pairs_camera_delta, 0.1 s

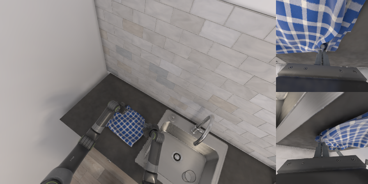R 58 254 1087, -32 -15 94, -91 31 -26, 2. L -112 138 1173, 27 18 94, -76 -56 33, 2. Camera 1267, 6 -56 -83

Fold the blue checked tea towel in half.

R: position x=+0 y=+0 z=+0 grip=-2 | L: position x=-2 y=+2 z=+1 rotation rx=+0.1 ry=+0.0 rz=+0.0 grip=-2
